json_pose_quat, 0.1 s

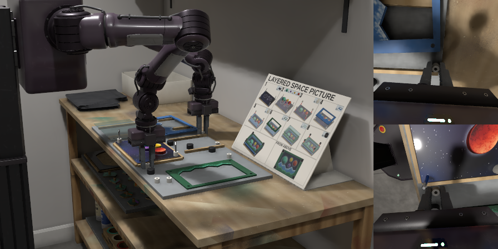R 311 -99 25, 0 0 -100, 100 -3 0, 18. L 628 133 28, 0 1 -100, 100 -4 0, 15. Base. Camera -228 -1536 609, 41 87 -28, 90 -43 0
{"right": {"position": [0.311, -0.099, 0.025], "rotation": [0.001, 0.717, 0.697, 0.001], "gripper": 0.018}, "left": {"position": [0.628, 0.133, 0.028], "rotation": [0.003, -0.721, -0.693, -0.001], "gripper": 0.015}, "base": [0.000, 0.000, 0.000]}

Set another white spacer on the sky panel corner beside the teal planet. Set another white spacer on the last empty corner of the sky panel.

{"right": {"gripper": 0.000}, "left": {"gripper": 0.000}}
